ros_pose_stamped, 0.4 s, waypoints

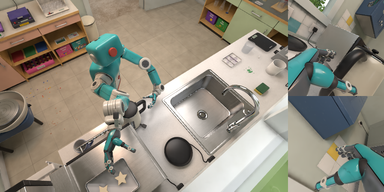R 286 -529 598, 80 -60 -1, -60 -79 -11, 63, tips 10 -8 81, 14 70 82, 3 70 83, -8 70 80, -19 69 68. L 291 -100 138, -82 -57 8, -57 81 -14, 63, tips 10 8 81, 14 -70 82, 3 -70 83, -8 -70 80, -18 -69 67. Camera 350 -578 1065, -8 49 -87, 99 17 1
right_pose: {position: {x: 0.2855, y: -0.5291, z: 0.5977}, orientation: {x: 0.661, y: -0.261, z: 0.678, w: 0.187}}
right_gripper: {position: 0.0634}
right_thumb: {thumb_x: 0.0099, thumb_y: -0.0078, thumb_z: 0.0813}
right_index: {index_x: 0.0139, index_y: 0.0695, index_z: 0.0821}
right_middle: {middle_x: 0.0026, middle_y: 0.0699, middle_z: 0.0827}
right_ring: {ring_x: -0.0082, ring_y: 0.0702, ring_z: 0.0803}
right_little: {little_x: -0.0185, little_y: 0.0687, little_z: 0.0676}
left_pose: {position: {x: 0.2908, y: -0.0999, z: 0.1381}, orientation: {x: 0.157, y: -0.661, z: 0.266, w: 0.684}}
left_gripper: {position: 0.0634}
left_thumb: {thumb_x: 0.0099, thumb_y: 0.0077, thumb_z: 0.0813}
left_index: {index_x: 0.0139, index_y: -0.0696, index_z: 0.0821}
left_middle: {middle_x: 0.0026, middle_y: -0.0698, middle_z: 0.0827}
left_ring: {ring_x: -0.0082, ring_y: -0.0701, ring_z: 0.0803}
left_little: {little_x: -0.0184, little_y: -0.0691, little_z: 0.0673}

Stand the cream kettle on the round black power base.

right_pose: {position: {x: 0.2857, y: -0.5287, z: 0.5978}, orientation: {x: 0.661, y: -0.261, z: 0.678, w: 0.187}}
right_thumb: {thumb_x: 0.0098, thumb_y: -0.0076, thumb_z: 0.0813}
right_index: {index_x: 0.0139, index_y: 0.0694, index_z: 0.0821}
right_middle: {middle_x: 0.0026, middle_y: 0.0698, middle_z: 0.0827}
right_ring: {ring_x: -0.0083, ring_y: 0.0700, ring_z: 0.0803}
right_little: {little_x: -0.0186, little_y: 0.0686, little_z: 0.0676}
left_pose: {position: {x: 0.2865, y: -0.1021, z: 0.1386}, orientation: {x: 0.157, y: -0.661, z: 0.266, w: 0.684}}
left_thumb: {thumb_x: 0.0099, thumb_y: 0.0047, thumb_z: 0.0818}
left_index: {index_x: 0.0139, index_y: -0.0670, index_z: 0.0826}
left_middle: {middle_x: 0.0026, middle_y: -0.0672, middle_z: 0.0827}
left_ring: {ring_x: -0.0083, ring_y: -0.0677, ring_z: 0.0803}
left_little: {little_x: -0.0184, little_y: -0.0672, little_z: 0.0683}
